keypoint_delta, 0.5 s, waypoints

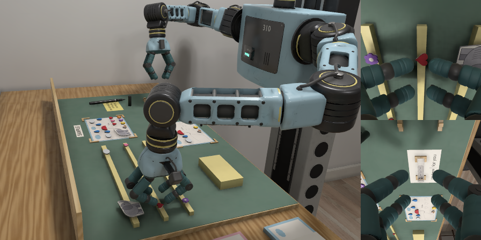R -59 319 1218, 10 97 -24, 93 0 38, 28, tips 19 -22 131, 19 22 131, -19 22 131, -19 -22 131. L -25 429 603, -3 100 6, -93 0 -38, 14, tips 19 15 109, 19 -15 109, -19 -15 109, -19 15 109. Base. Camera 451, 2 37 93, 100 -5 0

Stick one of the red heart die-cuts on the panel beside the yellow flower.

R500500500t500500500i500500500m500500500r500500500 L500504500507500503491500496t500495500i500505500m500505500r500495500 B500500500
